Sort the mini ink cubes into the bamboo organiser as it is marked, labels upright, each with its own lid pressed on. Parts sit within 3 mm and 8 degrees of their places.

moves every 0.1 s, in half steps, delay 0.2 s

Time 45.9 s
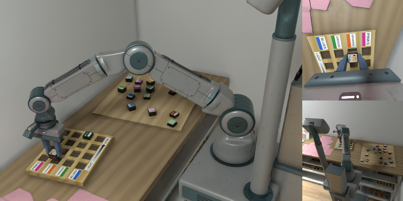C533 R398710487500600500405500531032e481622498

hold
R500500500
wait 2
R500508500499500498500
R500518500
R500522500
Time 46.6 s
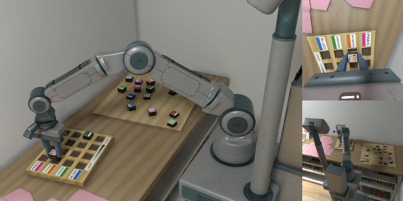C533 R398710487500600500405499532032e481622498

R501520502
R501516502
R498516501
R500512500
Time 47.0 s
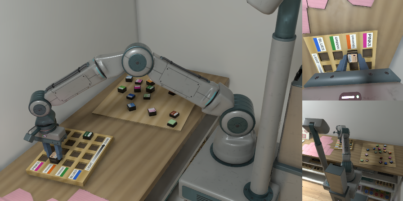C533 R398714487500600500405500532032e479624498

R500508500
R500504500
hold
hold
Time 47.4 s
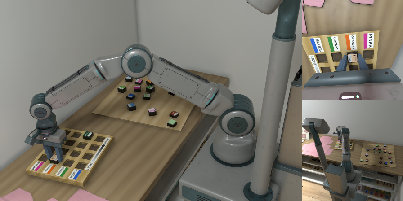C533 R398716487500600500405500532032e479625498

R500502500500500500510
R500502500500500500509
hold
hold
hold
